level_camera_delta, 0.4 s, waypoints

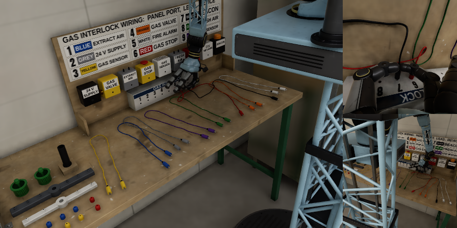R 24 724 1420, -26 95 -15, -68 -29 -67, 0, tips 0 -13 158, 30 126 156, 0 7 160, -30 126 155. Base. Camera 757, -5 53 85, 100 9 0

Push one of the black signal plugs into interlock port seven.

R496494507500500500501t500510494i500500500m500485490r500500500 B500500501
